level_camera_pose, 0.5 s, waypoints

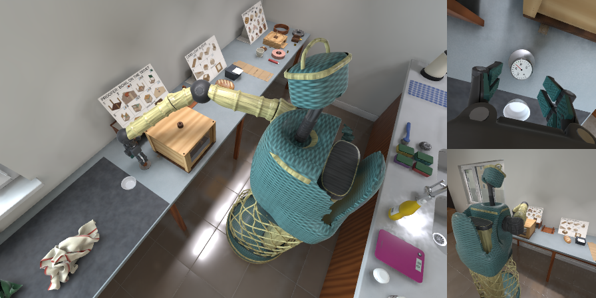R -509 1126 677, 0 100 1, 84 1 -55, 79. Base. Camera 1237, 2 83 56, 100 -2 0
R373781419500600501584501445079 B500500500

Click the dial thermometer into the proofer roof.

R374786423500600501583501445079
